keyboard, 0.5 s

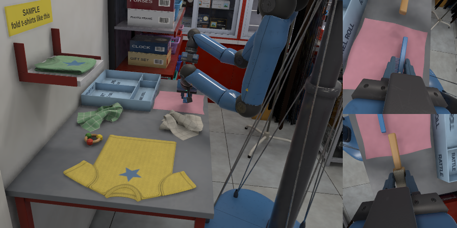R 122 538 1642, -12 95 -30, -99 -9 11, 31. L 115 573 1417, 6 76 65, 100 0 -9, 26. Base. Camera 1443, 3 43 90, 100 -7 0

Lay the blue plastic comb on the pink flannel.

R> x10 L> d3 f23 w4 x10
